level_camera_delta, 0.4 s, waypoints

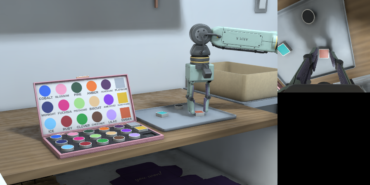R 201 312 1267, 0 100 0, 98 0 18, 39. Base. Camera 345, 0 20 98, 100 1 0

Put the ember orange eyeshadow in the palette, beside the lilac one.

R500503500500500500489 B500500500
